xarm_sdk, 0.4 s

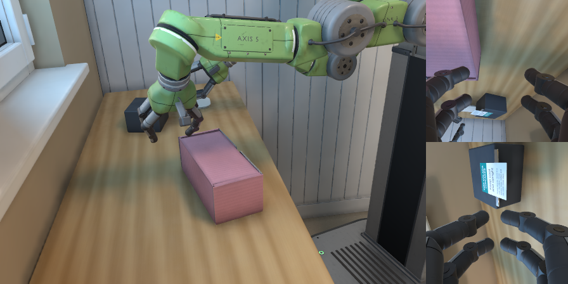R 570 -292 935, 75 -33 -58, -51 28 -81, 12, tips 18 -16 144, 18 12 143, -18 11 143, -18 -12 143. L 701 18 969, 2 -50 -87, 100 -1 3, 62, tips 18 39 146, 18 -39 146, -18 -39 146, -18 39 146. Base. Camera 871 774 1326, -30 -84 -46, -93 36 -6
right.set_servo_cartesian([569.9, -292.1, 934.6, -125.4, 2.4, -115.5])
right.set_gripper_position(81)
right.move_thumb(18.2, -15.9, 144.2)
right.move_index(18.4, 12.1, 143.2)
right.move_middle(-18.4, 11.0, 143.2)
right.move_ring(-18.4, -11.6, 143.3)
left.set_servo_cartesian([701.0, 18.2, 969.3, 178.1, 30.0, 88.2])
left.set_gripper_position(418)
left.move_thumb(18.5, 38.7, 146.2)
left.move_index(18.4, -39.2, 146.5)
left.move_middle(-18.4, -38.8, 146.1)
left.move_ring(-18.4, 38.5, 146.2)
base.move(0.0, 0.0, 0.0)

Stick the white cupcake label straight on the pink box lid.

right.set_servo_cartesian([573.9, -340.1, 901.2, -110.3, -0.2, -118.5])
right.set_gripper_position(176)
right.move_thumb(18.2, -21.4, 146.6)
right.move_index(18.4, 21.0, 146.4)
right.move_middle(-18.4, 20.8, 146.5)
right.move_ring(-18.4, -21.4, 146.6)
left.set_servo_cartesian([700.6, 18.1, 969.5, 178.1, 29.9, 88.2])
left.move_thumb(18.5, 38.8, 146.2)
left.move_index(18.4, -39.7, 146.1)
left.move_middle(-18.4, -39.4, 145.9)
left.move_ring(-18.4, 38.8, 146.3)
base.move(0.0, 0.1, 0.0)
